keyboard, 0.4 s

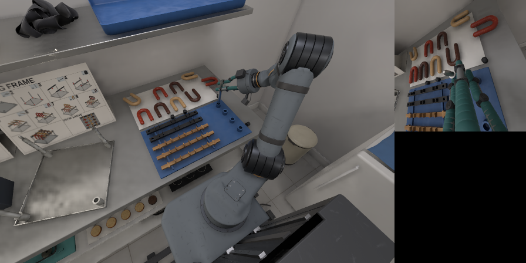R 120 532 674, -64 58 51, 62 0 78, 24. Base. Camera 668, 0 81 59, 100 0 0

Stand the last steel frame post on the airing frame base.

> r12 x9
